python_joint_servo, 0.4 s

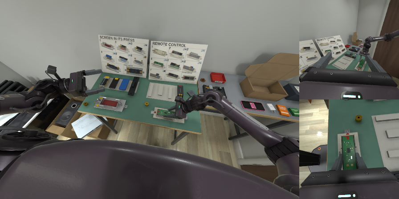R joints 40 45 -60 98 -61 -6 -146, 433 -66 40, 1 58 -81, 100 -1 0, 39. L joints 19 112 -68 117 45 50 -96, 408 305 313, 49 -87 -7, -87 -49 -3, 110. Torso joints 816. Base. Camera 123 14 663, 53 10 -84, 18 -98 0
right.servo_j([0.697, 0.790, -1.055, 1.715, -1.065, -0.101, -2.544])
right.gripper.move(0.039)
left.servo_j([0.331, 1.950, -1.178, 2.038, 0.777, 0.871, -1.683])
left.gripper.move(0.110)
torso.move(0.816)
base.move(0.000, 0.000, 0.000)

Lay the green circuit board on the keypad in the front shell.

right.servo_j([0.697, 0.789, -1.055, 1.715, -1.065, -0.103, -2.543])
right.gripper.move(0.051)
